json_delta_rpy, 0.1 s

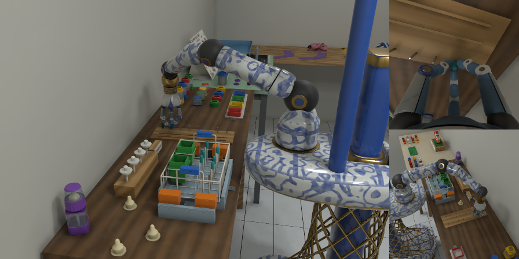R 596 -260 38, 0 0 -100, 98 -22 0, 10, tips 0 -12 148, 12 8 148, -11 6 147. Base. Camera 121 1182 686, 23 -88 -41, -97 -24 -1

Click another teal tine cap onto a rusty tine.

{"arm": {"grip": 0.05, "index": {"index_x": 1.0, "index_y": 0.5, "index_z": -0.1}, "middle": {"middle_x": 1.4, "middle_y": -0.8, "middle_z": 0.1}}}
